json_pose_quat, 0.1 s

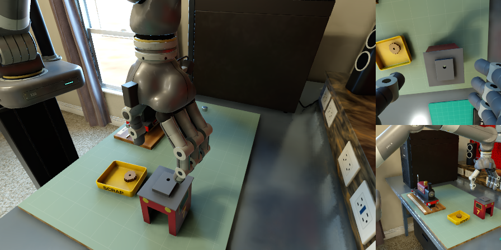R 740 -48 203, -1 0 -100, 100 -3 -1, 105, tips 0 -65 176, 30 63 178, 0 63 178, -30 63 178. Base. Camera 938 -273 456, -44 71 -55, 84 54 2
{"arm": {"position": [0.740, -0.048, 0.203], "rotation": [0.003, -0.717, -0.697, 0.003], "gripper": 0.105, "thumb": [0.000, -0.065, 0.176], "index": [0.030, 0.063, 0.178], "middle": [0.000, 0.063, 0.178], "ring": [-0.030, 0.063, 0.178]}, "base": [0.000, 0.000, 0.000]}

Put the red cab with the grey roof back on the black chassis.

{"arm": {"position": [0.755, -0.059, 0.177], "rotation": [0.002, -0.654, -0.757, -0.001], "index": [0.030, 0.064, 0.178], "ring": [-0.030, 0.064, 0.178]}}
